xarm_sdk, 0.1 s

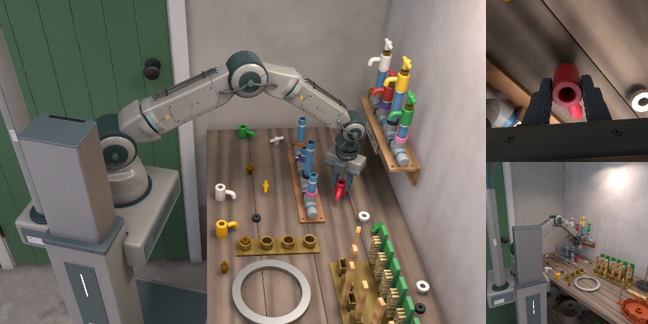R 327 -593 816, 0 -1 -100, -33 -94 1, 31. Base. Camera -893 -564 1898, 75 17 -64, 23 -97 1
arm.set_servo_cartesian([327.4, -593.4, 815.9, 179.7, -0.4, -19.2])
arm.set_gripper_position(236)
base.move(0.0, 0.0, 0.0)

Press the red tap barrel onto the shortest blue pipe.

arm.set_servo_cartesian([329.1, -592.0, 864.4, 180.0, -0.1, -27.9])
arm.set_gripper_position(0)
